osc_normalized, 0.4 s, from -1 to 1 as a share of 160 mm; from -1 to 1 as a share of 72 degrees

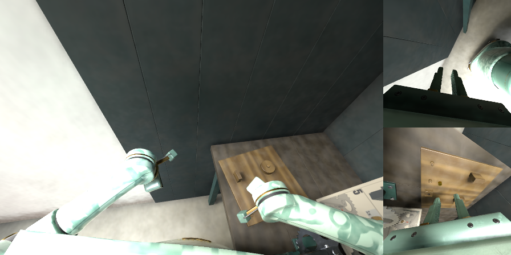R 308 -216 105, 38 -25 -89, 64 77 6, 33. L 348 156 85, 29 1 -96, -87 -42 -27, 21. Base. Head 5 52. Camera 106 6 690, 61 5 -79, 9 -100 0

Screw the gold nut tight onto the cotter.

[-0.040, -0.124, -0.180, -0.074, -0.036, 0.127, 0.41, 0.000, 0.000, 0.000, 0.000, 0.000, 0.000, 0.62, 0.000, 0.000, 0.000, 0.000, 0.000]
